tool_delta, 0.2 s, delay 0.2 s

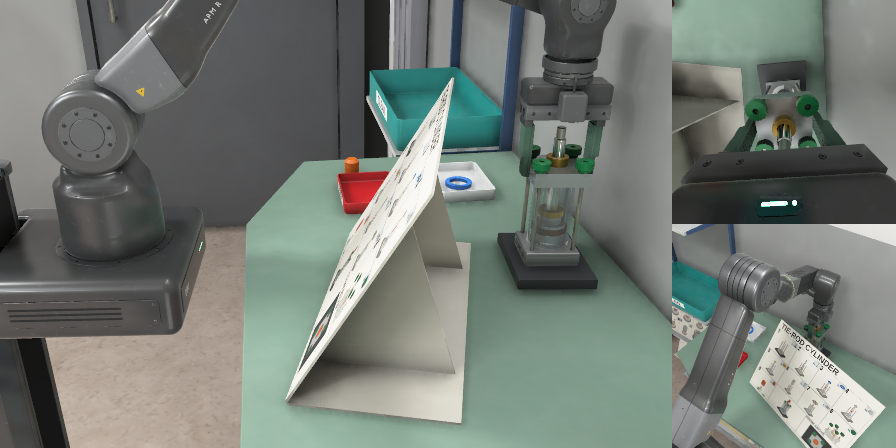R 300 374 944, -1 100 -1, 100 1 -1, 76. Base. Camera 531, -1 44 90, 100 2 0

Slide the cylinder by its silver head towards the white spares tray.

R525495489499501527490
